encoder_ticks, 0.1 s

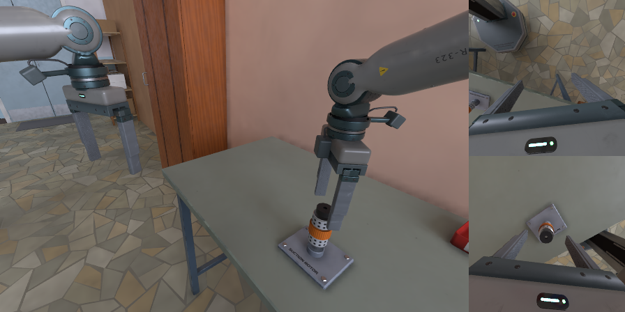R joints 138 3 -130 91 -36 65 128, 559 28 1019, 0 0 -100, -94 -34 0, 100. L joints 3 120 15 111 124 -94 26, 406 488 1094, 0 0 -100, 0 100 0, 128. Torso joints 574. Camera 136 43 1330, 80 40 -45, 44 -90 0
3620,2077,574,3088,1638,2789,3508,100,2084,3411,2217,3315,3462,975,2342,128,574

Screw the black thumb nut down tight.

3663,2098,593,3088,1662,2836,3506,128,2085,3411,2217,3316,3462,975,2342,128,574
